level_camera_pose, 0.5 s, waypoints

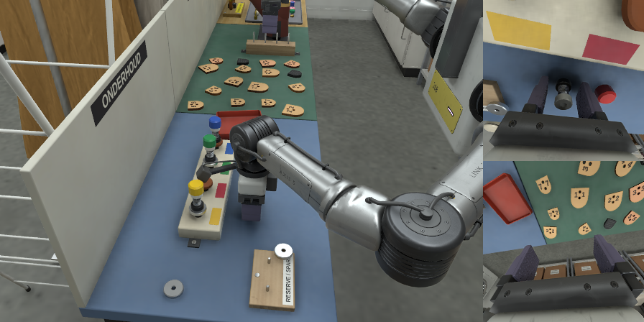R 86 365 1125, 0 100 0, 10 0 99, 94. L 29 586 608, 0 100 0, 10 0 99, 49. Camera 608, 1 61 79, 100 -1 0
R522591531500600500510500599094 L507647402500600500510500599049

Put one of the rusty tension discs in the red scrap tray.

R521591531 L502626404500600500510500600049
